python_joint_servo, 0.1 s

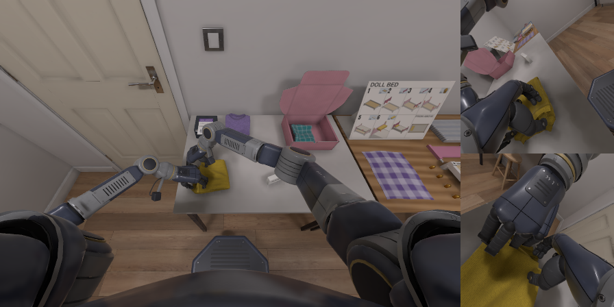R joints -11 57 -70 43 78 -60 -54, 475 143 822, 2 -14 -99, -13 98 -14, 37, tips 15 21 124, 24 73 125, 6 73 125, -10 40 66, -21 39 60. L joints 74 54 -113 92 96 -51 -73, 375 146 823, 2 -14 -99, -13 98 -14, 37, tips 15 -21 124, 24 -73 125, 6 -73 126, -10 -40 66, -21 -39 59. Torso joints 638. Base. Head 0 56. Camera 105 2 1487, 56 0 -83, 0 -100 0
right.servo_j([-0.184, 1.003, -1.227, 0.758, 1.356, -1.041, -0.946])
right.gripper.move(0.037)
right.move_thumb(0.015, 0.021, 0.124)
right.move_index(0.024, 0.073, 0.125)
right.move_middle(0.006, 0.073, 0.125)
right.move_ring(-0.010, 0.040, 0.066)
right.move_little(-0.021, 0.039, 0.060)
left.servo_j([1.291, 0.945, -1.969, 1.613, 1.679, -0.884, -1.273])
left.gripper.move(0.037)
left.move_thumb(0.015, -0.021, 0.124)
left.move_index(0.024, -0.073, 0.125)
left.move_middle(0.006, -0.073, 0.126)
left.move_ring(-0.010, -0.040, 0.066)
left.move_little(-0.021, -0.039, 0.059)
torso.move(0.638)
base.move(0.000, 0.000, 0.000)
head.move(0.000, 0.978)

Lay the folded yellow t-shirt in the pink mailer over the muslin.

right.servo_j([-0.192, 0.995, -1.223, 0.740, 1.357, -1.031, -0.960])
right.move_little(-0.021, 0.040, 0.059)
left.servo_j([1.292, 0.933, -1.973, 1.597, 1.676, -0.880, -1.289])
left.move_ring(-0.010, -0.040, 0.067)
